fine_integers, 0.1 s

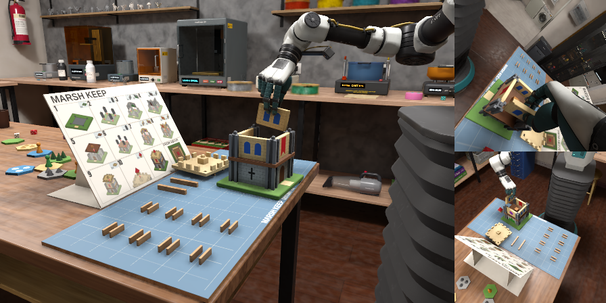R 421 -371 212, 17 -3 -98, 30 95 2, 7, tips 15 35 124, 24 56 126, 6 57 125, -10 43 56, -22 42 51. Base. Camera 298 583 357, 25 -93 -27, -97 -26 0
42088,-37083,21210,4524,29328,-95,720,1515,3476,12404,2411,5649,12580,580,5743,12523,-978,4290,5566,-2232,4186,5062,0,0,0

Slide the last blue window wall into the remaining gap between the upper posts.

42083,-37088,20699,4522,29330,-89,0,1682,4594,12068,2266,5009,12348,614,5139,12237,-986,4306,5552,-2123,4138,5129,3,17,0
